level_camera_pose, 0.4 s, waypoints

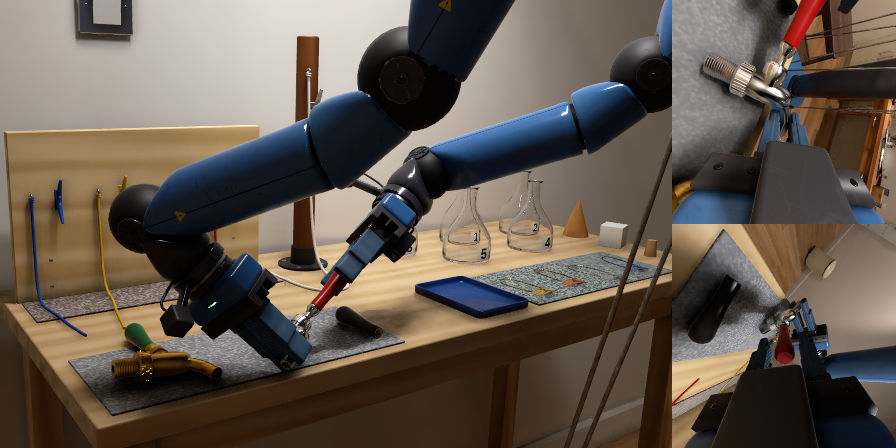R 15 270 899, -55 52 -65, 33 -58 -74, 40. L -41 327 779, 72 69 5, 62 -61 -50, 16. Camera 357, 1 22 98, 100 -3 0
R504567475445552435533442426040 L490582445572569505562439450016

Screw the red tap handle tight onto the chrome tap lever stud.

R504567475445552434580510441040 L490582445572569505562440450000
